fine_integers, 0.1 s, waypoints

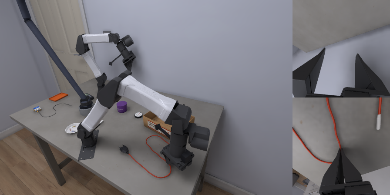R 407 -488 18, -3 0 -100, 87 48 -3, 2. L 298 240 175, 46 -16 -88, -2 98 -19, 75. Camera 289 -919 558, 9 87 -48, 99 -14 -5
40701,-48780,1797,-15810,-26807,252,208,29794,24039,17465,-873,26584,-2422,7500

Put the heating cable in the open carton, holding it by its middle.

40374,-48976,5228,-15271,-28019,368,0,29793,24041,17464,-874,26584,-2423,7500
